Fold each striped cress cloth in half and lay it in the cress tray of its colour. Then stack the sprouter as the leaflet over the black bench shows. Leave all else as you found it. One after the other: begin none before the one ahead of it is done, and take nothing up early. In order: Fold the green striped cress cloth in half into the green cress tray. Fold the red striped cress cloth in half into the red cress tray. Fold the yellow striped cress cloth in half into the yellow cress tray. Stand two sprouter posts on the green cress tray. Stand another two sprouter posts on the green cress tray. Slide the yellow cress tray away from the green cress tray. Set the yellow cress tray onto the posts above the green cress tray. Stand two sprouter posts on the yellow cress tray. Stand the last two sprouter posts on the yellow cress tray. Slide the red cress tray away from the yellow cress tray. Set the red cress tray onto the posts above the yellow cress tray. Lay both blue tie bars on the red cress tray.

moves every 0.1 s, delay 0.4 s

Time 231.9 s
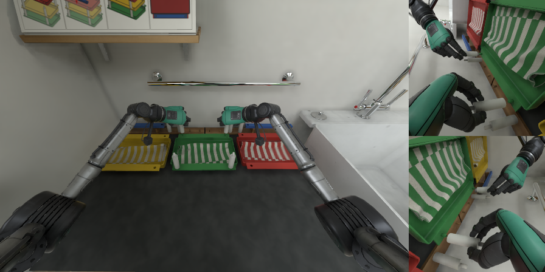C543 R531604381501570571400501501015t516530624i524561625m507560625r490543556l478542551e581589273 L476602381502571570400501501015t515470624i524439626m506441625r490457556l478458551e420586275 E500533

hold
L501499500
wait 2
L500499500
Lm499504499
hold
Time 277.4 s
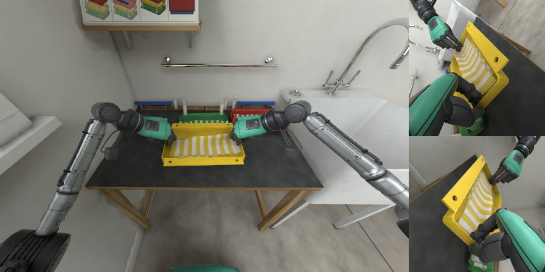C543 R537598346500591542400498503000t515536625i526548625m506550625r490543556l478542551e609575263 L467596344498591542400499498000t515461624i523447624m507448625r490457556l478459551e416595261 E500533

hold
hold
hold
L500499500
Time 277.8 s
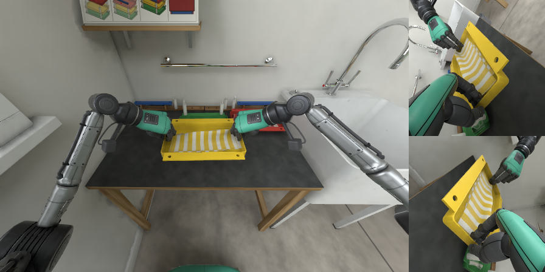C543 R537594347500591542400499503000t515536625i526548625m506550625r490543556l478542551e608574265 L467592345498590543400499498000t515461624i523447624m507448625r490457556l478459551e416593264 E500533

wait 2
B501500500
hold
Lm498510495 B502500500
B502500500
B503500500
B502500500
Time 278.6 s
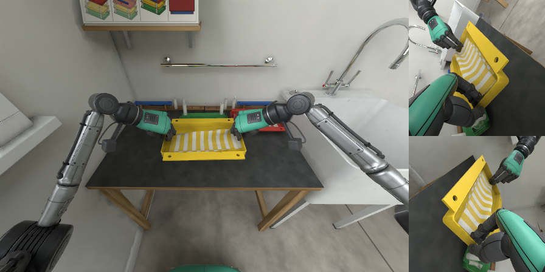C543 R537594347500591542400498503000t515536625i525548625m506549625r490543556l478542551e608574265 L467592345498590543400499498000t515461624i523447624m507448625r490457556l478459551e416593264 E500533

B503500500
B503500500
B504500500
B504500500
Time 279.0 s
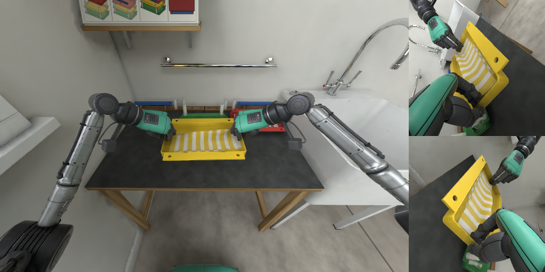C543 R537594347500591542400498503000t515536625i526548625m506549625r490543556l478542551e608574265 L467592345498590543400499498000t515461624i523448624m507448625r490457556l478459551e416593264 E500533

B504500500
B504500500
B505500500
B505500500
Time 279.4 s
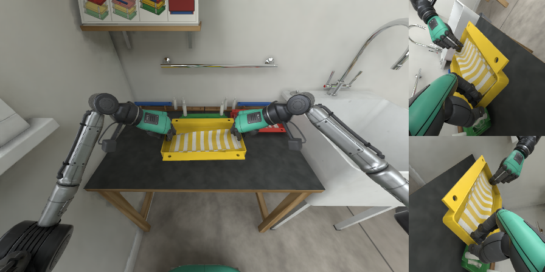C543 R537594347500591542400498503000t515536625i526548625m506549625r490543556l478542551e608574265 L467592345498590543400499498000t515461624i523448624m507448625r490457556l478459551e416593264 E500533

B505500500
B505500500
B506500500
B506500500
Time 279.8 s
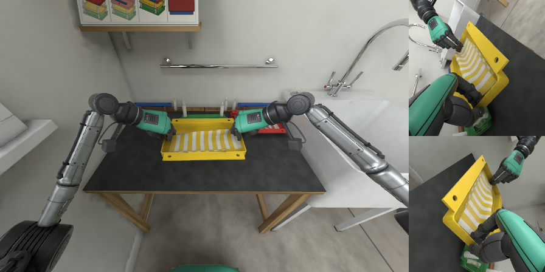C543 R537594347500591542400498503000t515536625i525548625m506549625r490543556l478542551e608574265 L467592345498590543400499498000t515461624i523448624m507448625r490457556l478459551e416593264 E500533

B506500500
B506500500
B506500500
B506500500
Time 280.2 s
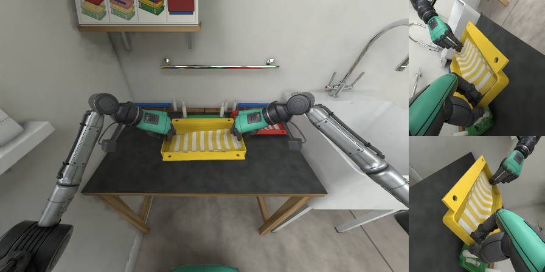C543 R537594347500591542400498503000t515536625i526548625m506549625r490543556l478542551e608574265 L467592345498590543400499498000t515461624i523448624m507448625r490457556l478459551e416593264 E500533

B506500500
Li499504498m499510494 B506500500
B505500500
B505500500
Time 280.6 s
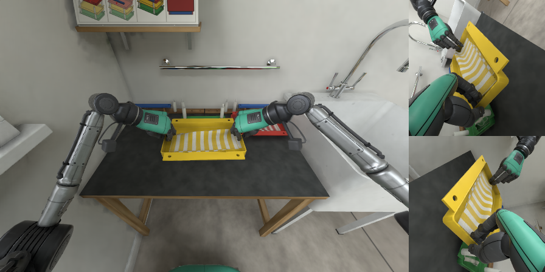C543 R537594347500591542400498503000t515536625i526548625m506549625r490543556l478542551e608574265 L467592345498591542400499498000t515461624i523448624m507448625r490457556l478459551e416593264 E500533

B506500500
B506500500
B505500500
B505500500
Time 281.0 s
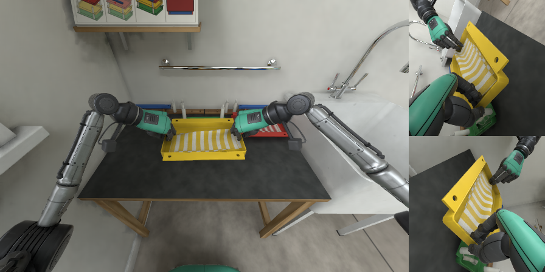C543 R537594347500591542400498503000t515536625i526548625m506550625r490543556l478542551e608574264 L467592345498591542400499498000t515461624i523447624m507448625r490457556l478459551e416593264 E500533

B505500500
B505500500
B504500500
B504500500
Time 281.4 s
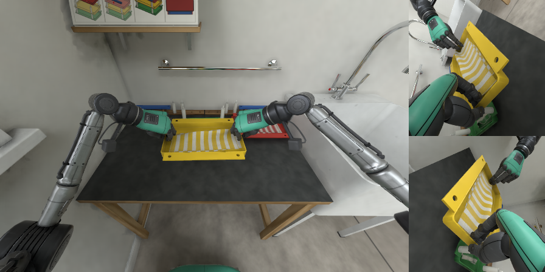C543 R537594347500591542400498503000t515536625i526548625m506550625r490543556l478542551e608574264 L467592345498591542400499498000t515461624i523447624m508448625r490457556l478459551e416593264 E500533

B504500500
B504500500
B503500500
B502500500
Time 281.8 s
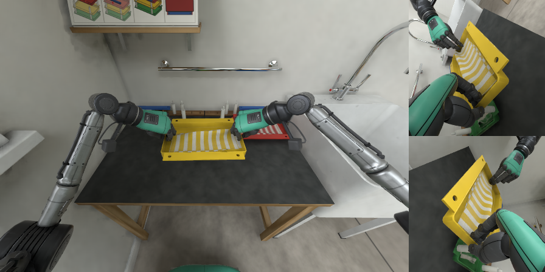C543 R537594347500591542400498503000t515536625i526548625m506550625r490543556l478542551e608574264 L467592345498591542400499498000t515461624i523447624m508448625r490457556l478459551e416593264 E500533

Li500504499 B502500500
B502500500
B502500500
hold
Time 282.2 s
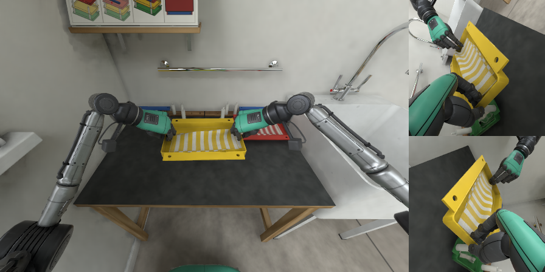C543 R537594347500591542400498503000t515536625i526548625m506550625r490543556l478542551e608574264 L467592345498591542400499498000t515461624i523447624m508448625r490457556l478459551e416593264 E500533

hold
B501500500
hold
B503500500
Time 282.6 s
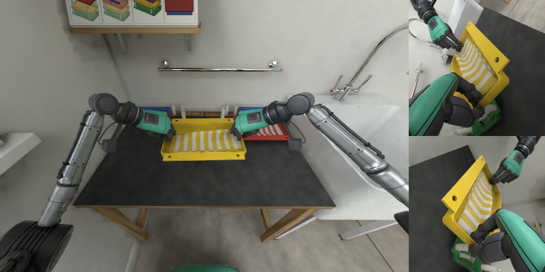C543 R537594347500591542400498503000t515536625i526548625m506550625r490543556l478542551e608574265 L467592345498591542400499498000t516461624i524447625m508448625r490457556l478459551e416593264 E500533

B504500500
hold
hold
hold
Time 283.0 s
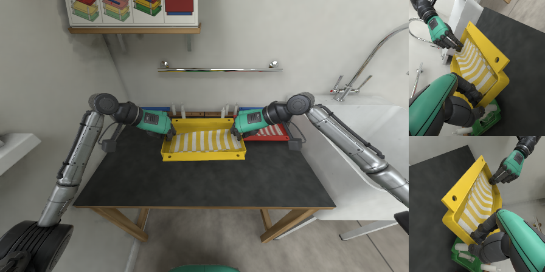C543 R537594347500591542400498503000t515536625i526548625m506550625r490543556l478542551e608574265 L467592345498591542400499498000t516461624i524447625m508448625r490457556l478459551e416593264 E500533

B501501500
hold
B502500500
B502499500
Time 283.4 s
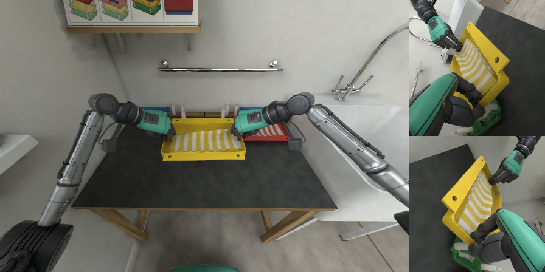C543 R537594347500591542400498503000t515536625i526548625m506550625r490543556l478542551e608574264 L467592345498591542400499498000t516461624i524447625m508448625r490457556l478459551e416593264 E500533

B503500500
B503500500
B503500500
B503500500
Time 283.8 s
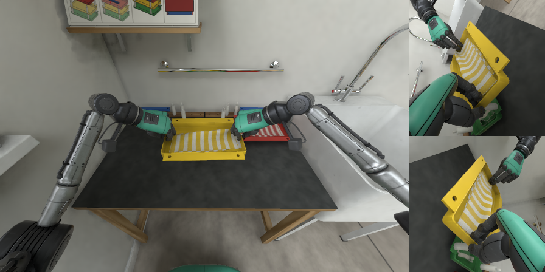C543 R537594347500591542400499503000t515536625i526548625m506550625r490543556l478542551e608574265 L467592345498591542400499498000t516461624i524448625m508448625r490457556l478459551e417593264 E500533

Lt502485494i499503499m498511494 B504500500
B504500500
B504500500
B505500500
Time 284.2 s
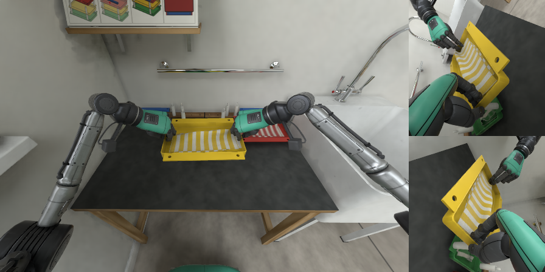C543 R537594347500591542400498503000t515536625i526548625m506550625r490543556l478542551e608574265 L467592345498591542400499498000t516461624i524448625m508448625r490457556l478459551e417593264 E500533

B505500500
B505500500
B505500500
Lm496512493 B506500500
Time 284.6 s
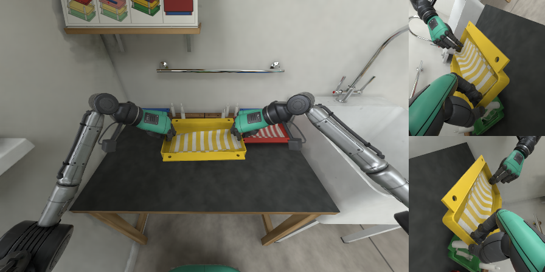C543 R537594347500591542400498503000t515536625i525548625m506550625r490543556l478542551e608574265 L467592345498591542400499498000t516461624i524447625m509448624r490457556l478459551e416593264 E500533

B506500500
B506500500
Lm501509495 B506500500
B506500500
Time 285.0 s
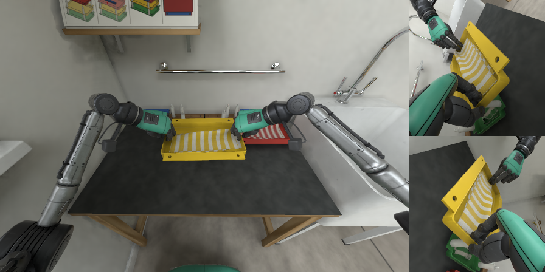C543 R537594347500591542400498503000t515536625i525548625m506550625r490543556l478542551e608574265 L467592345498591542400499498000t516461624i524447625m509448624r490457556l478459551e416593264 E500533

B506500500
B505500500
Lt501484494m499510494 B505500500
B506500500
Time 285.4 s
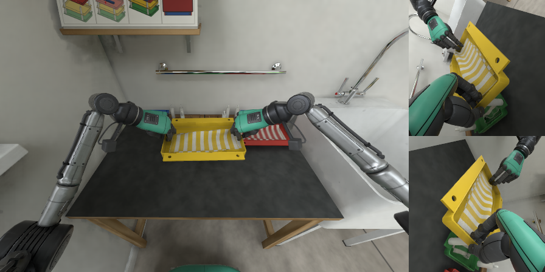C543 R537594347500591542400498503000t515536625i526548625m506549625r490543556l478542551e608574264 L467592345498591542400499498000t515461624i523448625m505448624r490457556l478459551e416593264 E500533

B506500500
B506500500
B505500500
B505500500
